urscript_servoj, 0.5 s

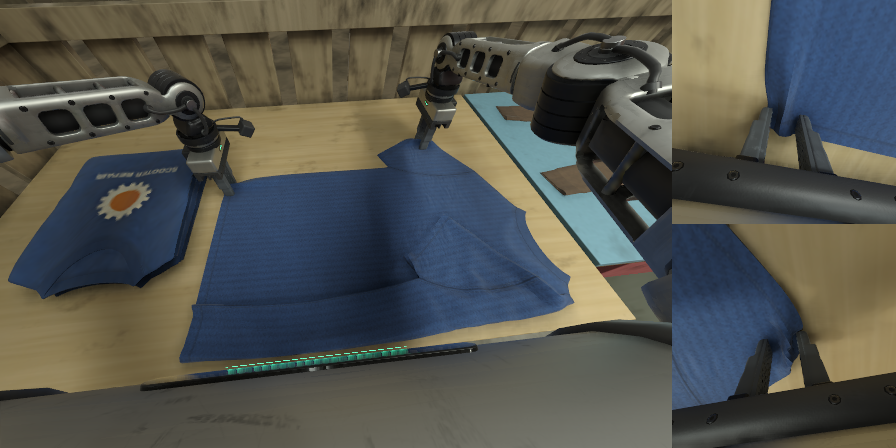R joints 86 21 -109 29 -73 77 -85, 615 -297 814, 0 1 -100, 100 2 0, 28. L joints 87 40 -102 85 -91 77 -43, 498 209 814, -1 0 -100, -100 -2 1, 27. Torso joints 354. Base. Head -6 57. Camera 108 -7 1214, 54 -5 -84, -10 -99 0
servoj([1.5009, 0.3656, -1.9049, 0.4977, -1.2742, 1.3429, -1.4818]) # right
rq_move(190) # right
servoj([1.5166, 0.6907, -1.7724, 1.4851, -1.5865, 1.3353, -0.7549]) # left
rq_move(193) # left
set_torso([0.354])
set_base([0.000, 0.000, 0.0000])
set_head([-0.1002, 0.9999])

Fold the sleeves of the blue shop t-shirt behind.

servoj([1.4968, 0.3629, -1.9069, 0.4942, -1.2782, 1.3374, -1.4798]) # right
rq_move(235) # right
servoj([1.5110, 0.6938, -1.7753, 1.4890, -1.5971, 1.3226, -0.7515]) # left
rq_move(236) # left
set_head([-0.0997, 0.9979])
